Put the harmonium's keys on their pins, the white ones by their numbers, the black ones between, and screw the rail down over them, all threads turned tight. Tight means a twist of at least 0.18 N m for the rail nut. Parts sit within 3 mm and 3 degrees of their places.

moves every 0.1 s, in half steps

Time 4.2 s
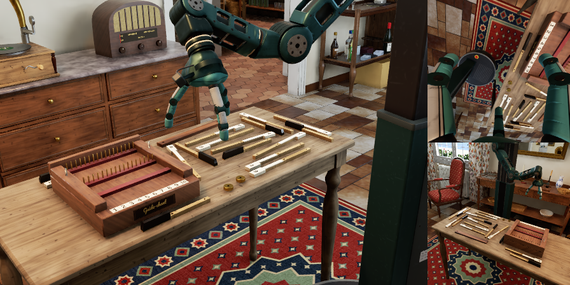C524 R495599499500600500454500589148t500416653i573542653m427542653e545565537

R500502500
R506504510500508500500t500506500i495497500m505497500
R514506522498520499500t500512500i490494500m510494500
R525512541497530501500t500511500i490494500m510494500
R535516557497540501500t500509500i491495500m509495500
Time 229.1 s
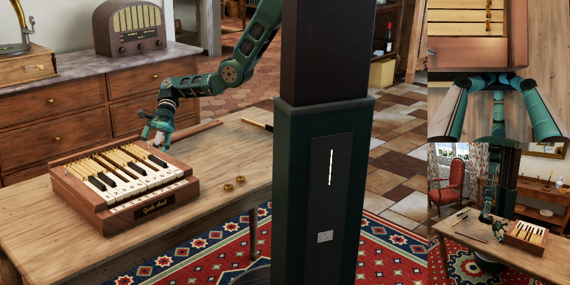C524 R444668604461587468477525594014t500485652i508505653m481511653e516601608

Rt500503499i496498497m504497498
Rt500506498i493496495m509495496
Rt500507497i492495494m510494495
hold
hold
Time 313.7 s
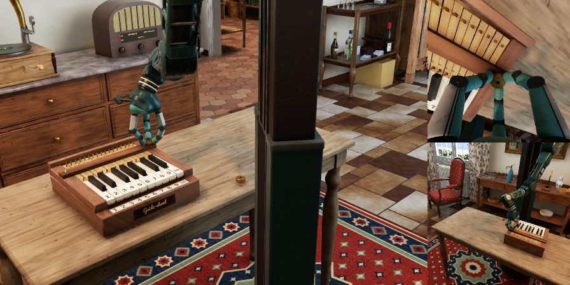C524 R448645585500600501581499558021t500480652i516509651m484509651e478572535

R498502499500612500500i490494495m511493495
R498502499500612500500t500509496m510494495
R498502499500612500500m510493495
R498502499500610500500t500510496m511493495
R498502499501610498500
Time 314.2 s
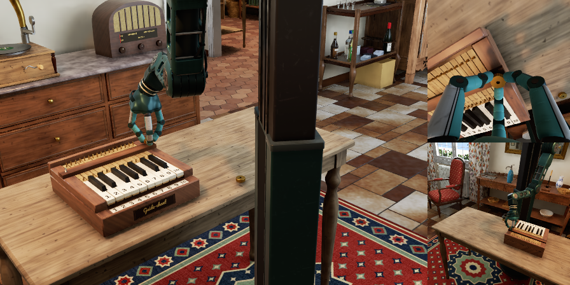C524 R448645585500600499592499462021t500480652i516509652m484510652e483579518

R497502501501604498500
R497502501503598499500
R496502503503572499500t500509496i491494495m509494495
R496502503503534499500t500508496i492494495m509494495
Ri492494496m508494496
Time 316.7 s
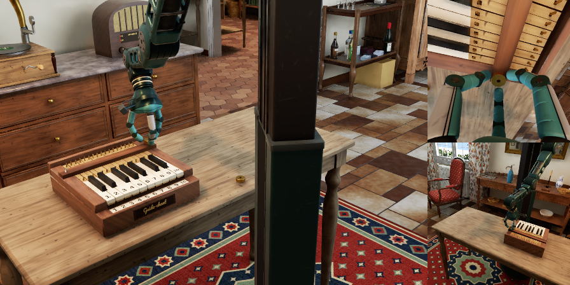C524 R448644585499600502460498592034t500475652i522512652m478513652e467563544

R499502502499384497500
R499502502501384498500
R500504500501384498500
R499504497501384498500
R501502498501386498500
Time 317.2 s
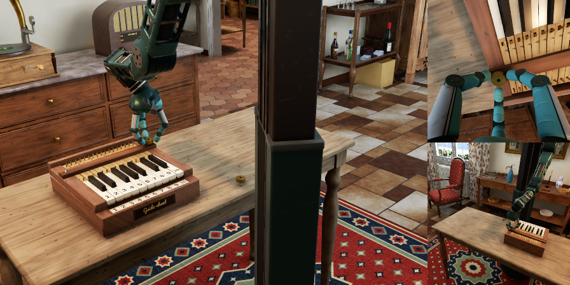C524 R447644585499600500400499499034t500475652i522512652m478513652e465569533

R501502498501384498500
R500502500501384498500
R501504498500384500500
R501504498500384500500
R501506498500384500500
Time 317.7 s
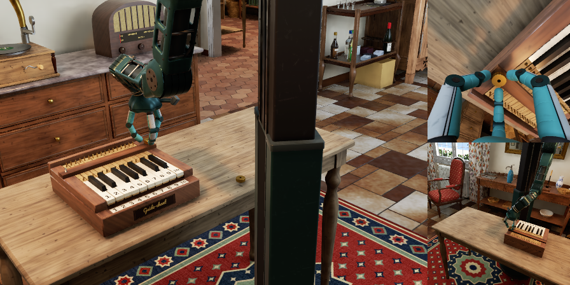C524 R447644585500600500452500412034t500475652i522512652m478513652e474578517

R500506500500388500500
R502508501500396500500
R502506501502404501500
R501504503502432501500
R501504503502470501500
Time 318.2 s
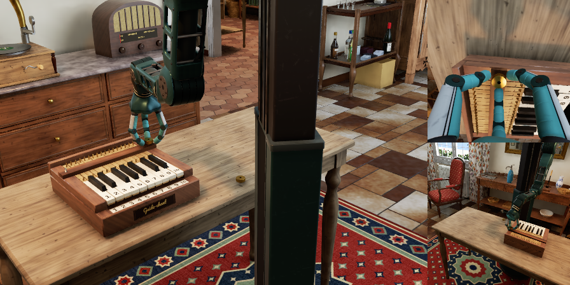C524 R448645585500600500526500403034t500475652i522512652m478513652e482581510

hold
hold
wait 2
R501502498
hold
R501504498
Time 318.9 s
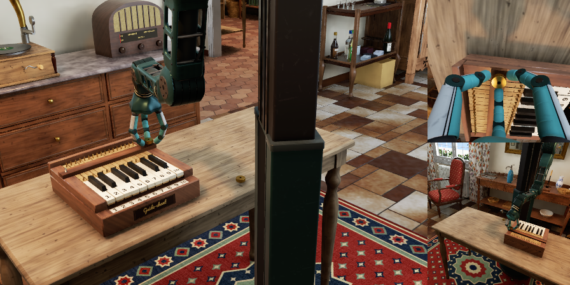C524 R448645585500600500529500404034t500475652i522512652m478513652e482581509

hold
hold
hold
R500502500500502500500t500503500i497498500m503498500
R500500500500508500500t500504500i496498500m504498500
R498500499500526500500i496498500
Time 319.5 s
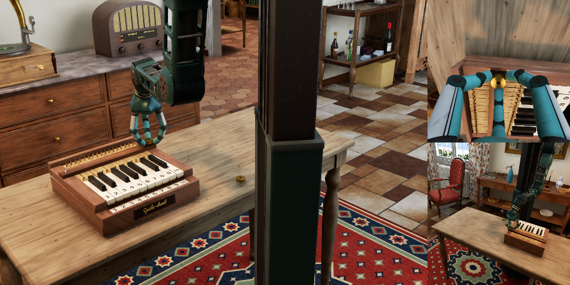C524 R448645585500600500524500403028t500478652i519511652m480511652e482581509

R498502499500548500500t500500501i499499500m501499500
R500504500498576499500t500506498i492495496m508495496
R500502500500596500500t500514493i483490490m517490490
R497502501500608500500t500519490i478487486m523487486
R497500501500612500500t500516492i481489489m521488488
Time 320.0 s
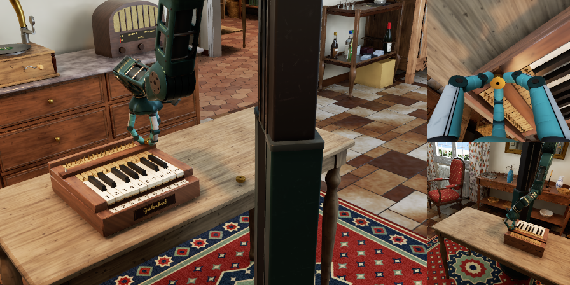C524 R448646585500600499449499414021t500481651i515509651m483510651e476580514

R499500502501614498500i481489489
R498500504503614499500
R498500504502614501500
R501500503499614502500t500515493m520489489
R501500503499614502500i482490490m519489489
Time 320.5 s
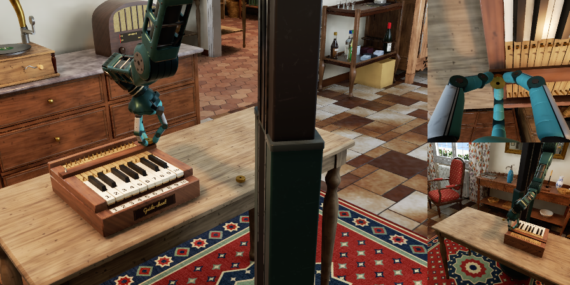C524 R447646585499600501400499500021t500481651i515509651m483510651e466572529

R501500503499614502500
R501500503499614502500t500514493
R502500501499614502500m519489489
R502500501498614504500
R504500502498614504500t500513494i483491491m518489490
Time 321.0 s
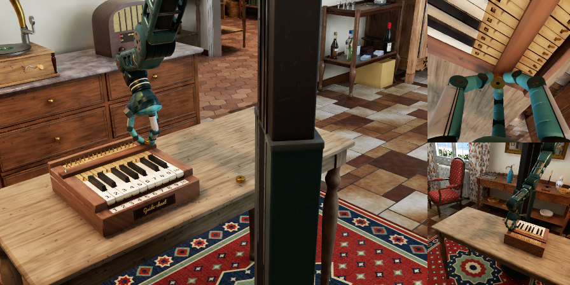C524 R447646585500600502439498580021t500481651i515509651m483510651e464562544

R504500502498616504500
R503500499498616504500
R503500499498614504500m517490490
R503500499498614504500t500513494i484491491m516490491
R503500499498614504500t500512494m516491491
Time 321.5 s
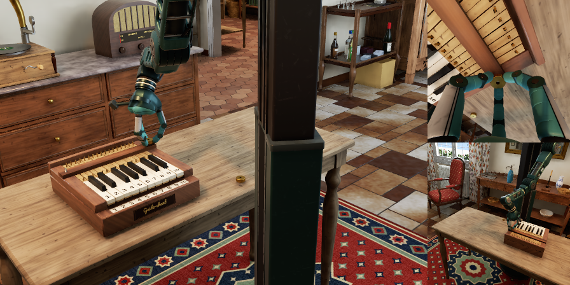C524 R448646585501600501537498593021t500480651i516509651m484509651e474567542

R502500496499614502500t500512495i485492492
R502500496501616503500m515491492
R501500498501616503500
R499500497501616503500t500512495i486492492m514492492
R499502497501616503500
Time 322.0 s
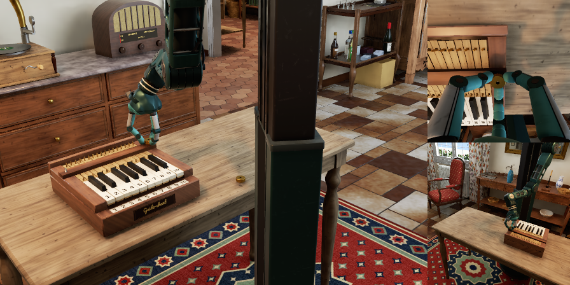C524 R448646585502600499600498505021t500480652i516509651m484509651e481577525

R499502497501614503500t500511495i487493493m513492493
R499500497502614501500
R497500496504608502500t500510495i488493494m513492493
R497502496504600502500m512492493
R498500499504576502500
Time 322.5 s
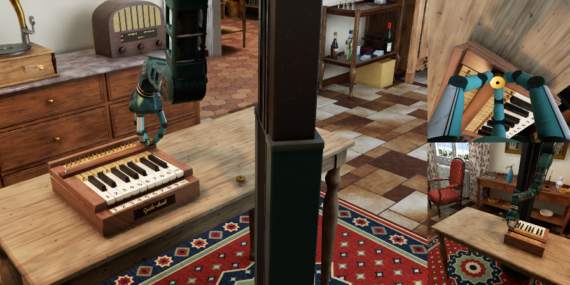C524 R448646585501600499568499426021t500480652i515509651m484509651e483581511

R497500501502540501500
R497500501502512501500t500512495i486492493m514491492
hold
hold
R497500501502492501500t500506497i493496496m508495496
